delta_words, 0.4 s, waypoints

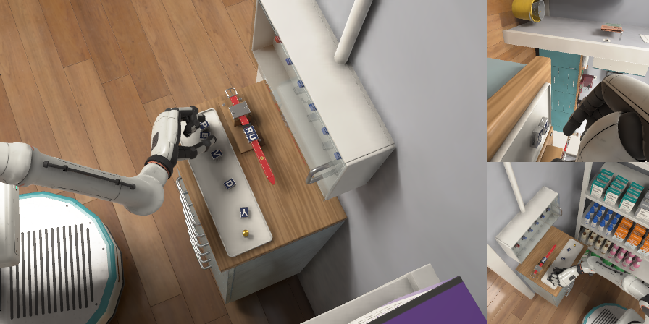R -48 1302 560, 76 52 40, -45 -4 89, 23, tips 21 36 177, 22 98 178, 9 61 105, -14 57 94, -30 55 84. Base. Camera 1361, 4 94 34, 100 -4 0

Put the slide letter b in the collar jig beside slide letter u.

R right 1 up 1 away 6 cw 26 open 1t500500500i500499500m500500500r500500500l500500499 B500500500
